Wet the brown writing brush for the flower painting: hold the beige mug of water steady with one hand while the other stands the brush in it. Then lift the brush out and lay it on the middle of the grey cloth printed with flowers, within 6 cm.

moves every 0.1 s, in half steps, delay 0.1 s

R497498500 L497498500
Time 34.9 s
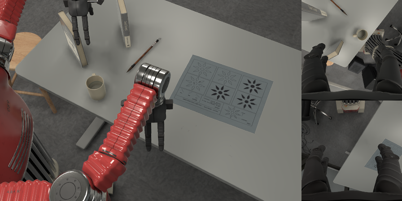C558 R491742378500600500501500600126t518426647i518574647m482574647r482426647e448695309 L427744485499600500499500400126t518574647i518426647m482426647r482574647e365722525

hold
L500498500
R500496500
L500498500500498500500
L503500500497498500500
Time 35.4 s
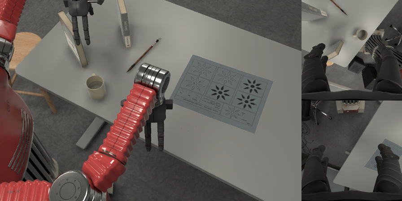C558 R491742378500600500501500600126t518426647i518574647m482574647r482426647e448695309 L427745485499600500499500400126t518574647i518426647m482426647r482574647e366721525

L503502500497496500500
L503502500497496500500
L504502499497496500500
L506502500497496500500e504510499
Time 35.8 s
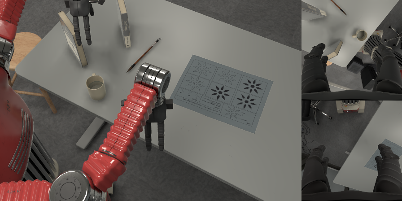C558 R491742378500600500501500600126t518426647i518574647m482574647r482426647e448695309 L428745485499600498502498400126t518574647i518426647m482426647r482574647e366722525

L507504499497494500500e507508499
L508504500497494500500e507506499
L508504500497494500500e503504500
L510506499496494499500e504508499
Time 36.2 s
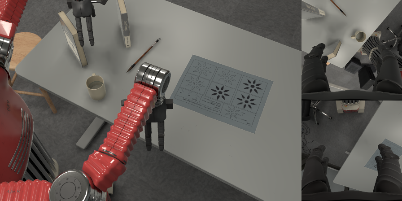C558 R491742378500600500501500600126t518426647i518574647m482574647r482426647e448696309 L430747485499600496506496400126t518574647i518426647m482426647r482574647e367723525

L510506499494492500500e503510500
L510506499496492501500e510510499
L511508497496492501500e510508499
L514508497494492500500e507506499
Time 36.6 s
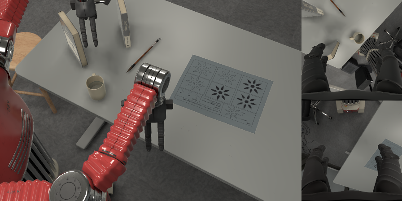C558 R491742378500600500501500600126t518426647i518574647m482574647r482426647e448695309 L433748485499600493512493401126t518574647i518426647m482426647r482574647e369724525

L514510497494492500500e507506499
R497498500 L516508499497492500500e508510500
L516508499497490500500e510510499
L517508497494490500500e510512499
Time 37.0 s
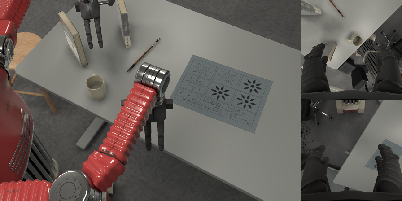C558 R491742378500600500501500600126t518426647i518574647m482574647r482426647e448696309 L436751484499599489518490402126t518574647i518426647m482426647r482574647e370726525

L518510496494490500500e510508499
L517510494496492501500e513506499
L518510496496490501500e514504497
L518510496496490501500e514506497
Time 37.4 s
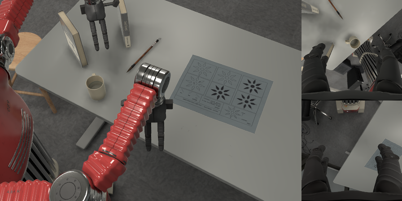C558 R491742378500600500501500600126t518426647i518574647m482574647r482426647e448695309 L440754483498599486525486404126t518574647i518426647m482426647r482574647e373727524

L520510497497490503500e516506499
L521510496499490501500
L523510494499490501500e516502499
L521510496497490500500e514502497
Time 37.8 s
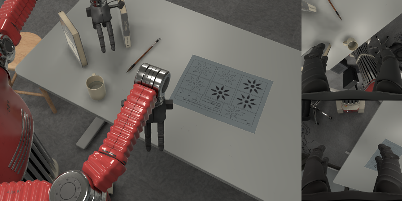C558 R491742378500600500501500600126t518426647i518574647m482574647r482426647e448696309 L444756483498599484532485406126t518574647i518426647m482426647r482574647e376727524

L521510496499490501500e513500499
L520510497499490501500e517494497
L523508497499490501500e517494497
L521508499500490503500e517496497
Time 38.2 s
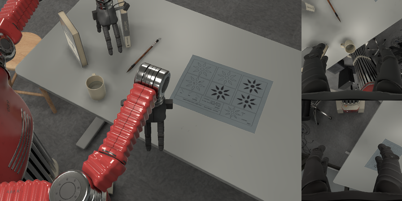C558 R491742378500600500501500600126t518426647i518574647m482574647r482426647e448696309 L450759482498598482540484410126t518574647i518426647m482426647r482574647e380727523

L521508501501488501500e513492499
L518508501501488501500e513490499
L518506501501488501500e513490499
L520506503503490500500e514492497
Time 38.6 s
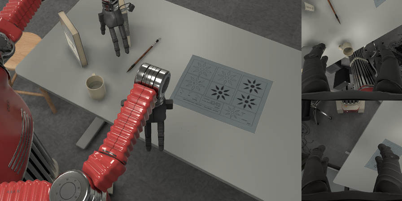C558 R491742378500600500501500600126t518426647i518574647m482574647r482426647e448696309 L454762482497598483548486413126t518574647i518426647m482426647r482574647e384726523

L520506503503490500500e514490497
L518506504504490501500e513486499
L517504506504490501500e513484499
L517504509504488501500e510488499
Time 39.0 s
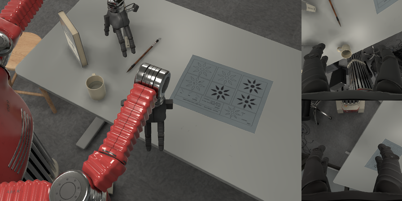C558 R491742378500600500501500600126t518426647i518574647m482574647r482426647e448696309 L459763483497599485554489417126t518574647i518426647m482426647r482574647e387723522

L516504510503488500500e511488497
L514502511504490499500e507488499
L511502511506490500500e506484500
L513502513506490500500e507486499
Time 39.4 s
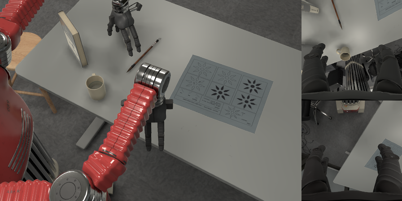C558 R491742378500600500501500600126t518426647i518574647m482574647r482426647e448696309 L462765485498599488561491421126t518574647i518426647m482426647r482574647e389720522

L511500514506490500500e507490499
L510500516506490500500e506484500
L508498514506490500500e503486500
L508496514504490499500e507488499
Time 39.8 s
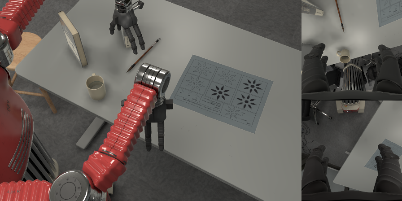C558 R491742378500600500501500600126t518426647i518574647m482574647r482426647e448696309 L465766488498600492567495426126t518574647i518426647m482426647r482574647e390717521

L507498516504490499500e506488500
L506498517504490499500e503488500
L504498516506492500500e503488500
Re500500500 L504498516506492500500e501488499
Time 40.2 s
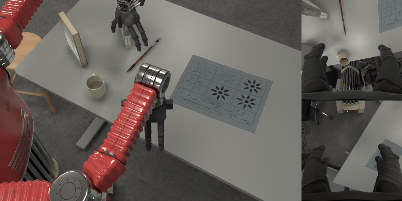C558 R491742378500600500501500600126t518426647i518574647m482574647r482426647e448695309 L467766492499600495572497431126t518574647i518426647m482426647r482574647e390715521

L506498514504492499500e501490496
L504496513503494500500e501494499
L503496511503494500500e499494499
L500496511503494500500e501494499
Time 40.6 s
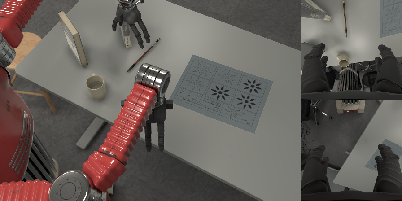C558 R491742378500600500501500600126t518426647i518574647m482574647r482426647e448695309 L468766495499600498576499435126t518574647i518426647m482426647r482574647e391713521

L500496511503496500500e494492500
L501496510501496499500e497492500
L501498507501496499500
L499498504
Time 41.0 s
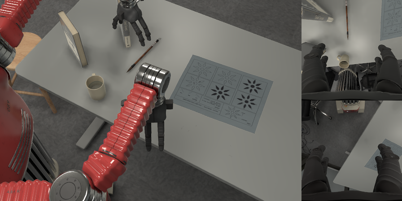C558 R491742378500600500501500600126t518426647i518574647m482574647r482426647e448695309 L469766497500600499578499437126t518574647i518426647m482426647r482574647e390712521

L497498503
L499496501
hold
hold
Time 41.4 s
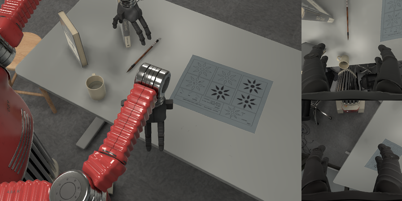C558 R491742378500600500501500600126t518426647i518574647m482574647r482426647e448695309 L469766498500600499578500438126t518574647i518426647m482426647r482574647e390712521

hold
hold
hold
L497496500
